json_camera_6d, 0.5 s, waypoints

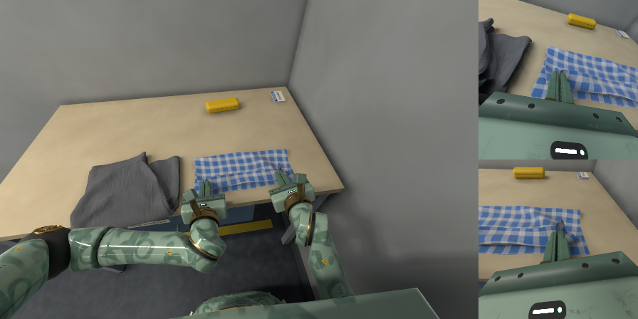R 130 51 582, -14 -50 86, 94 -33 -4, 2. L -103 80 556, -14 -50 85, 99 -12 10, 2. Base. Head -6 52. Camera 1318, 0 -62 -78
{"right": {"position": [0.130, 0.051, 0.582], "rotation": [-0.303, -0.803, -0.513, 0.943, -0.331, -0.038], "gripper": 0.002}, "left": {"position": [-0.103, 0.080, 0.556], "rotation": [-0.051, -0.856, -0.514, 0.988, -0.118, 0.098], "gripper": 0.002}, "base": [0.000, 0.000, 0.000], "head": [-0.100, 0.902]}

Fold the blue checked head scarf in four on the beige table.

{"right": {"position": [0.132, 0.026, 0.571], "rotation": [-0.351, -0.765, -0.541, 0.927, -0.367, -0.083], "gripper": 0.000}, "left": {"position": [-0.107, 0.056, 0.544], "rotation": [-0.051, -0.856, -0.514, 0.988, -0.118, 0.099], "gripper": 0.000}, "base": [0.000, 0.000, 0.000], "head": [-0.100, 0.902]}
